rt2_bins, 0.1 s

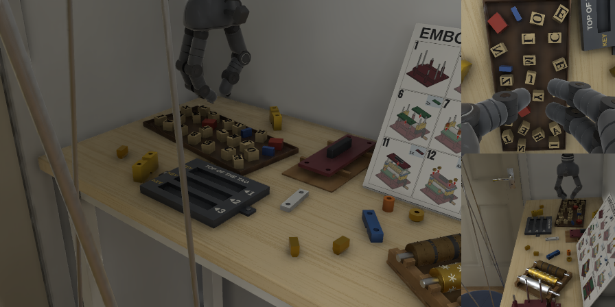R 625 -20 114, 0 0 -100, -80 60 0, 18, tips 0 -20 176, 15 20 177, -15 20 177. Base. Camera -255 -337 423, 86 28 -43, 31 -95 -2

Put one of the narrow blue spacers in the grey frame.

0 126 121 125 126 129 164 237 128 131 127 128 126 127 128 126 127 128 128 128
